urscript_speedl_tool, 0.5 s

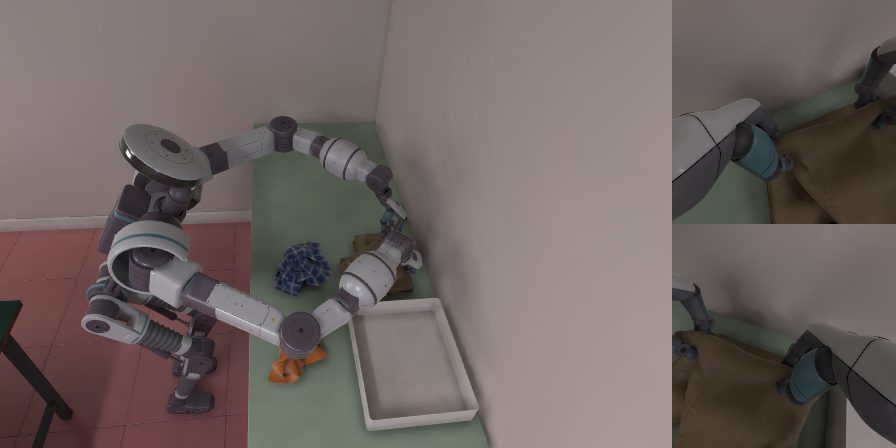R 312 1260 1104, -31 90 29, 95 28 13, 4, tips 22 47 152, 30 72 154, 6 71 153. L 288 1260 1284, -25 93 -27, -95 -29 -12, 3, tips 23 -47 152, 29 -71 154, 6 -70 154. Base. Camera 1371, 4 69 73, 100 -6 0

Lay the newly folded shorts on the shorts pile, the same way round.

speedl(in_tool([-0.004, 0.023, 0.009, 0.02, 0.00, 0.01]), a=5) # right
rq_move(255) # right
set_thumb([0.000, 0.000, 0.000]) # right
set_index([0.000, 0.000, 0.000]) # right
set_middle([0.000, 0.000, 0.000]) # right
speedl(in_tool([-0.002, -0.022, 0.010, -0.02, 0.01, 0.00]), a=5) # left
rq_move(255) # left
set_thumb([0.000, 0.000, 0.000]) # left
set_index([0.000, 0.000, 0.000]) # left
set_middle([0.000, 0.000, 0.000]) # left
set_base([0.000, 0.000, 0.000])
